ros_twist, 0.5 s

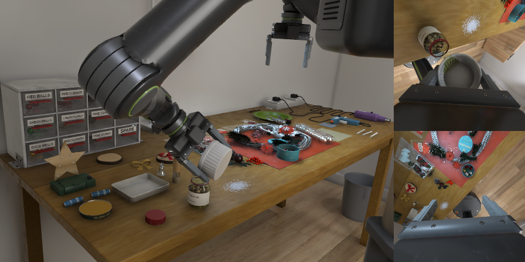R 595 80 345, 0 0 -100, 0 -100 0, 110. L 243 306 127, 14 -71 -69, 58 -51 64, 89. Camera -552 352 440, 96 0 -29, 2 -100 6

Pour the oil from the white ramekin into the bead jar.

right_twist: {linear: {x: 0.000, y: 0.000, z: 0.000}, angular: {x: 0.00, y: 0.00, z: 0.00}}
right_gripper: {position: 0.110}
left_twist: {linear: {x: 0.002, y: 0.002, z: 0.002}, angular: {x: -0.11, y: 0.05, z: 0.00}}
left_gripper: {position: 0.079}
